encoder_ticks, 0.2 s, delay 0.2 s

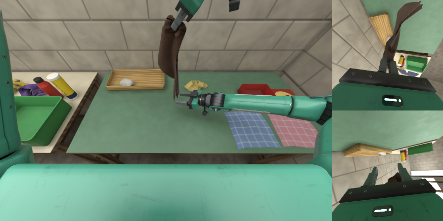R joints 77 53 -106 112 -144 0 -145, 574 -82 162, 41 84 -36, -90 43 -1, 59. L joints 135 0 -106 83 101 -101 141, 578 -34 528, 47 43 -78, -86 43 -28, 7. Torso joints 681. Base. Head 0 54. Camera 128 -2 662, 58 0 -81, 0 -100 0
2920,2648,844,3326,405,2048,398,59,3579,2047,842,2992,3198,900,3652,7,681,0,0,2048,2049,2666

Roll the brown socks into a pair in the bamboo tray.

2920,2648,844,3326,405,2048,398,59,3574,2050,845,2983,3209,898,3663,5,681,0,0,2048,2050,2666
